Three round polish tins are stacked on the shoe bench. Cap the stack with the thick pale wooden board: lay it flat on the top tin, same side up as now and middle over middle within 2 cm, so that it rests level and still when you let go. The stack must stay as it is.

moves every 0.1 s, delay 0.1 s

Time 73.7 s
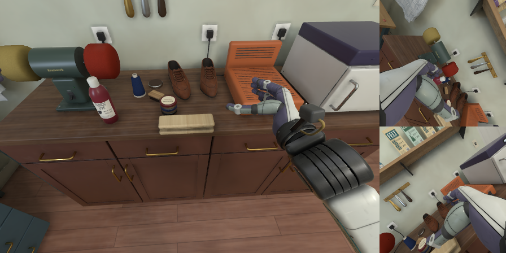C547 R534557327428519567566489575093t515490622i521603619m504605623r487605619l472601598e596596223 L411529312575512566563457436093t515510622i521397619m504395623r487394619l472399598e393590233

hold
R499501501500499499500 L500500500
R498502504500497499500 L500500500
R496505508499493497500
R493509511499489495500
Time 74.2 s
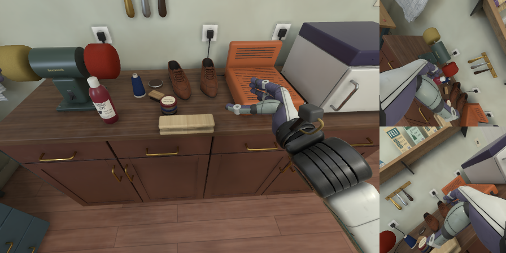C547 R533558329426520564563488577093t515490622i521603619m504605623r487605619l472601598e596596224 L411529312575512566563457436093t515510622i521397619m504395623r487394619l472399598e394590233

R492510514499486494500
R490512516498485493500
R490513517498484493500
R489513517498484493500
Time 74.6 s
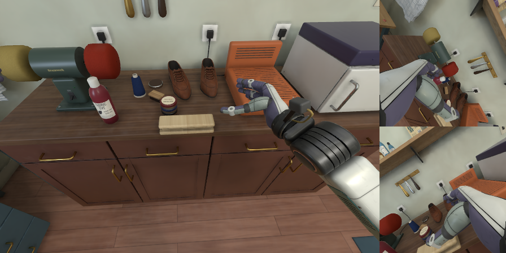C547 R529563334416528547544485588093t515490622i521603619m504605623r487605619l472602598e605587230 L411529312575512566563457436093t515510622i521397619m504395623r487394619l472399598e393590233

R489514517498484493500
R489514517498483493500
R488514516498483493500
R488514514498484493500e511443536
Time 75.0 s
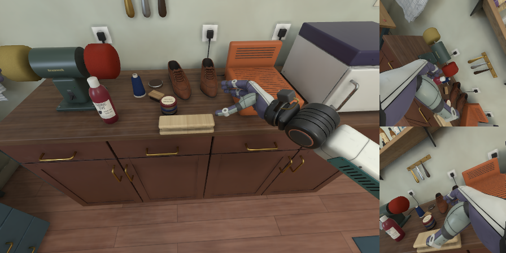C547 R523570341411538524519484597093t515490622i521603619m504605623r487605619l472602598e613571242 L411529312575512566563457436093t515510622i521397619m504395623r487394619l472399598e394590233

R488512510499486493500e506442535
R492509508499489495500e500449529
R497508509499493495500e496468521
R498507510499495495500e493493513
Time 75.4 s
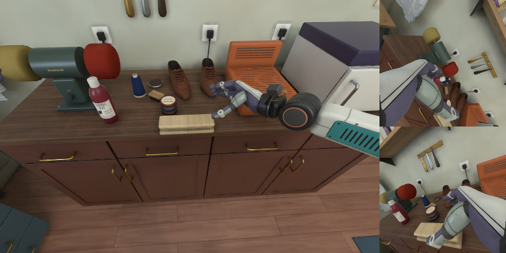C547 R519575345411546506499485599093t515490622i521603619m504605623r487605619l472602598e615549256 L411529312575512566563457436093t515510622i521397619m504395623r487394619l472399598e394590233

R493509508499492496500e488516510
R489512508499487495500e481526512
R486514507499485494500e477524515
R487513506499487494500
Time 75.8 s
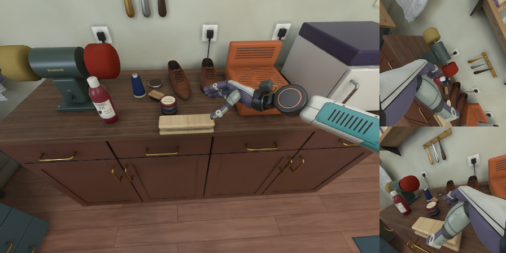C547 R516580348415552492484488598093t515490622i521603619m504605623r487605619l472602598e610552261 L411529312575512566563457436093t515510622i521397619m504395623r487394619l472399598e393590233

R489511504499489495500
R493508501499492497500
R496505500500496498500
hold
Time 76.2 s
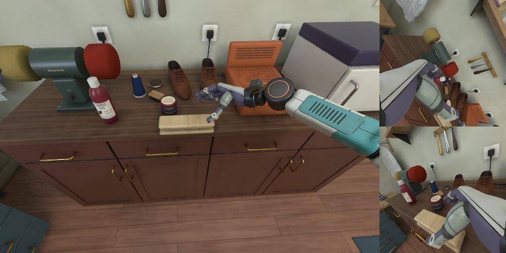C547 R512585349420557479469491595093t515490622i521603619m504605623r487605619l472602598e602557267 L411529312575512566563457436093t515510622i521397619m504395623r487394619l472399598e394590233

hold
R500499500500500500500
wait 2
R495503500500500499500t500502500i500499500r500499500l500499500
R489508501501500497500t500508501i500496501m500498500r500497500l500498501
